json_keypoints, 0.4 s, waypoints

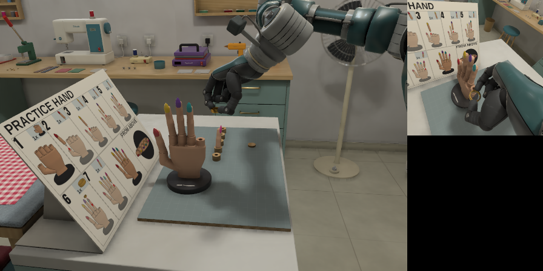R 498 -6 1037, 29 26 -92, 67 -75 0, 9, tips 18 28 106, 18 62 108, 7 44 67, -10 41 60, -22 40 54. Base. Camera 417 657 1290, 15 -90 -42, -99 -15 -3
{"arm": {"points": [462.9, -37.4, 1147.6, 488.4, 5.3, 1037.4, 508.1, -16.7, 1037.4], "thumb": [17.5, 28.4, 105.9], "index": [18.0, 62.2, 108.0], "middle": [6.7, 43.5, 66.8], "ring": [-10.0, 41.2, 60.1], "little": [-21.6, 40.4, 54.2]}, "base": [0.0, 0.0, 0.000]}

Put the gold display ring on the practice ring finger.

{"arm": {"points": [517.4, -68.8, 1174.3, 555.3, -36.7, 1064.2, 567.0, -60.7, 1064.5], "thumb": [17.5, 29.3, 105.1], "index": [18.9, 58.4, 106.5], "middle": [6.7, 43.5, 66.7], "ring": [-10.1, 40.9, 60.1], "little": [-21.3, 40.4, 54.1]}, "base": [-0.3, -0.7, -0.001]}
